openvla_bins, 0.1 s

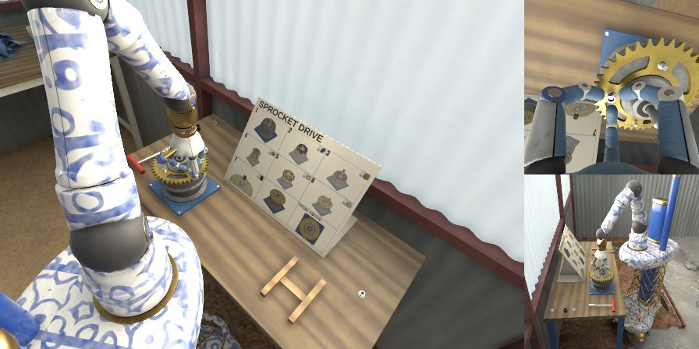R -209 -11 875, -7 68 73, -44 -67 59, 24, tips 0 -20 132, 17 9 132, -17 10 132. Base. Camera 756, 7 -69 -72

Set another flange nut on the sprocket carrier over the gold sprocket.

137 126 120 135 131 130 42 128 128 128 128 128 128 128 128 128 128 128 128
